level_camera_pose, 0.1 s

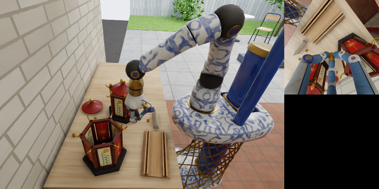R -6 531 525, 2 100 1, -97 2 -23, 12, tips 0 -15 146, 12 7 146, -11 7 146. Base. Camera 765, 3 60 80, 100 -4 0
R498633381502600501403502477012t500500500i500500500m500500500 B500500500

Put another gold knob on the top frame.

R490632370501600500403501475000t500508496i491494494m511494494
